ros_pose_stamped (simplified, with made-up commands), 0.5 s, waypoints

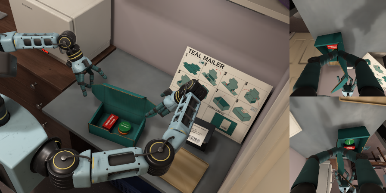R 562 -274 176, -3 57 -82, -100 -6 0, 0, tips 19 -4 126, 19 8 131, -19 66 131, -19 -66 131. L 494 28 172, -1 -57 -82, 100 -1 0, 0, tips 19 7 131, 19 -6 129, -19 -66 131, -19 66 131. Base. Camera -191 -603 1139, 59 32 -74, 55 -83 9
right_pose: {position: {x: 0.5621, y: -0.2741, z: 0.1760}, orientation: {x: -0.696, y: 0.652, z: 0.218, w: 0.206}}
right_gripper: {position: 0.0000}
right_thumb: {thumb_x: 0.0192, thumb_y: -0.0039, thumb_z: 0.1264}
right_index: {index_x: 0.0186, index_y: 0.0082, index_z: 0.1305}
right_middle: {middle_x: -0.0186, middle_y: 0.0661, middle_z: 0.1314}
right_ring: {ring_x: -0.0186, ring_y: -0.0663, ring_z: 0.1309}
left_pose: {position: {x: 0.4941, y: 0.0284, z: 0.1720}, orientation: {x: 0.677, y: 0.671, z: -0.215, w: 0.212}}
left_gripper: {position: 0.0000}
left_thumb: {thumb_x: 0.0185, thumb_y: 0.0073, thumb_z: 0.1308}
left_index: {index_x: 0.0186, index_y: -0.0060, index_z: 0.1294}
left_middle: {middle_x: -0.0186, middle_y: -0.0660, middle_z: 0.1310}
left_ring: {ring_x: -0.0186, ring_y: 0.0660, ring_z: 0.1309}
base: {forward: 0.0000, left: 0.0000, turn_left: 0.000}

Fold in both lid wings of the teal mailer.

right_pose: {position: {x: 0.5682, y: -0.2725, z: 0.1762}, orientation: {x: -0.715, y: 0.631, z: 0.226, w: 0.199}}
right_thumb: {thumb_x: 0.0191, thumb_y: -0.0019, thumb_z: 0.1255}
right_index: {index_x: 0.0186, index_y: 0.0044, index_z: 0.1287}
right_ring: {ring_x: -0.0186, ring_y: -0.0663, ring_z: 0.1314}
left_pose: {position: {x: 0.4946, y: 0.0308, z: 0.1759}, orientation: {x: 0.568, y: 0.767, z: -0.178, w: 0.241}}
left_thumb: {thumb_x: 0.0187, thumb_y: 0.0053, thumb_z: 0.1300}
left_index: {index_x: 0.0186, index_y: -0.0056, index_z: 0.1296}
left_middle: {middle_x: -0.0186, middle_y: -0.0665, middle_z: 0.1311}
base: {forward: -0.0002, left: -0.0007, turn_left: 0.000}
